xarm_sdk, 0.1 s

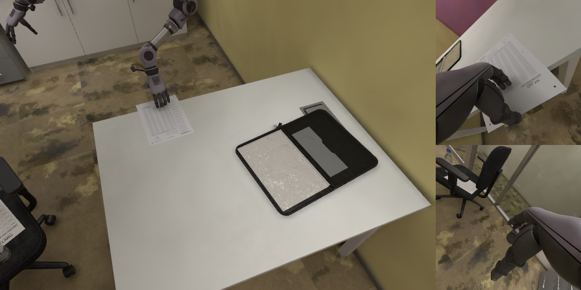R 512 -354 934, 0 0 -100, 100 0 0, 96, tips 15 -12 123, 26 105 124, 5 106 125, -16 106 122, -40 102 103. L 212 377 785, -4 -12 -99, -33 -93 13, 65, tips 15 -7 124, 24 -86 126, 5 -86 125, -14 -87 122, -36 -87 109. Base. Camera 720 1375 1811, -41 -45 -79, -73 68 -1
right.set_servo_cartesian([511.9, -354.2, 933.9, 180.0, 0.0, 90.0])
right.set_gripper_position(850)
right.move_thumb(15.0, -12.0, 123.1)
right.move_index(25.9, 105.4, 124.4)
right.move_middle(5.0, 106.3, 125.3)
right.move_ring(-16.1, 106.2, 121.7)
right.move_little(-39.7, 102.0, 103.2)
left.set_servo_cartesian([212.3, 377.3, 784.9, 172.5, 0.0, -19.5])
left.set_gripper_position(572)
left.move_thumb(15.2, -6.7, 124.5)
left.move_index(24.1, -86.4, 125.5)
left.move_middle(5.0, -86.2, 125.4)
left.move_ring(-14.4, -87.3, 121.7)
left.move_little(-36.4, -86.9, 109.4)
base.move(0.0, 0.0, 0.0)

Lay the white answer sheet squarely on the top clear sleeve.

right.set_servo_cartesian([511.7, -354.6, 933.9, 180.0, 0.0, 90.0])
left.set_servo_cartesian([211.3, 376.2, 782.7, 172.0, 0.0, -19.4])
left.set_gripper_position(574)
left.move_thumb(15.2, -6.3, 124.5)
left.move_index(24.2, -86.9, 125.8)
left.move_middle(5.0, -87.1, 125.3)
left.move_ring(-14.8, -87.6, 121.7)
left.move_little(-36.3, -86.9, 109.4)
